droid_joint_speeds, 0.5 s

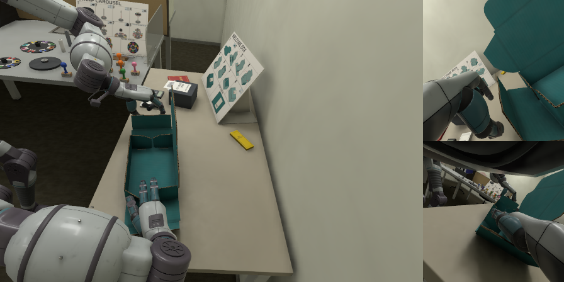R joints 77 28 -40 32 101 -99 -108, 771 -314 730, -13 31 -94, -18 93 33, 36, tips 73 127 91, 37 179 118, 6 188 127. L joints 73 37 -77 114 -2 -89 85, 711 96 818, 32 14 -94, -92 -20 -34, 40, tips 22 -16 153, 22 -100 155, 8 -55 93. Torso joints 463. Base. Camera 871 -649 1384, 9 74 -67, 99 -2 11

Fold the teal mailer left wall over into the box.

[0.00, -0.01, 0.00, -0.02, 0.00, 0.00, -0.01, 0.83, 0.000, 0.000, 0.000, 0.002, 0.000, -0.002, 0.002, 0.002, -0.001, -0.35, -0.10, 0.42, -0.01, -0.17, 0.03, -0.31, 0.66, 0.000, 0.000, 0.000, 0.000, 0.000, 0.000, 0.000, 0.000, 0.000, 0.002, 0.000, 0.000, 0.000]
